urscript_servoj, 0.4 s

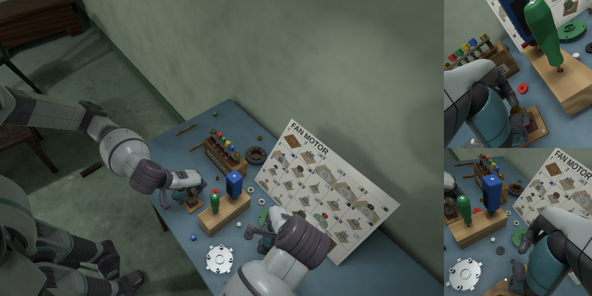R joints 22 43 1 109 69 -98 -12, 534 -360 201, -30 7 -95, 77 61 -20, 8, tips 24 38 133, 26 78 136, 9 54 92. L joints 42 25 -74 122 2 -99 79, 456 -57 65, 1 0 -100, -100 -7 -1, 6, tips 25 -38 133, 27 -74 135, 9 -55 79. Torso joints 563. Base. Camera 286 -554 999, 32 53 -79, 84 -55 -2
servoj([0.3892, 0.7443, 0.0089, 1.9073, 1.2047, -1.7042, -0.2014]) # right
rq_move(239) # right
set_thumb([0.024, 0.038, 0.133]) # right
set_index([0.026, 0.078, 0.136]) # right
set_middle([0.009, 0.054, 0.092]) # right
servoj([0.7273, 0.4419, -1.2970, 2.1361, 0.0420, -1.7341, 1.3775]) # left
rq_move(242) # left
set_thumb([0.025, -0.038, 0.133]) # left
set_index([0.027, -0.074, 0.135]) # left
set_middle([0.009, -0.055, 0.079]) # left
set_torso([0.563])
set_base([0.000, 0.000, 0.0000])

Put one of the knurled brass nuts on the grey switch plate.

set_index([0.027, 0.078, 0.136]) # right
servoj([0.7235, 0.4456, -1.2974, 2.1335, 0.0392, -1.7263, 1.3781]) # left
rq_move(255) # left
set_thumb([0.025, -0.043, 0.132]) # left
set_index([0.028, -0.067, 0.131]) # left
set_middle([0.009, -0.056, 0.078]) # left
set_base([0.000, 0.000, -0.0003])
